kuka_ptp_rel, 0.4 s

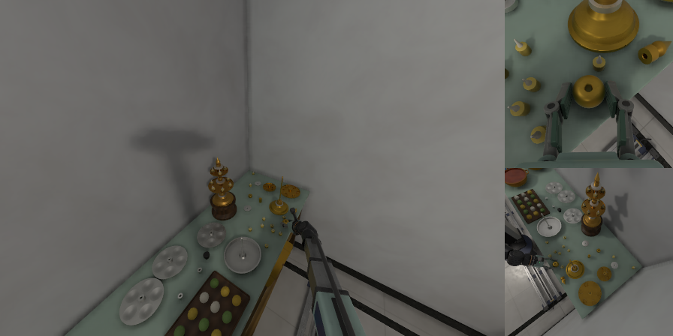R joints -24 71 105 105 43 -33 123, 736 396 26, 46 61 -65, 79 -61 0, 46. Torso joints 699. Base. Camera 31 216 909, 71 43 -56, 52 -85 0

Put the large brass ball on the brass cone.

PTP_REL {A1 -0.05, A2 4.17, A3 -5.5, A4 -5.5, A5 -4.03, A6 -3.11, A7 4.89}
GRIP(34.0)
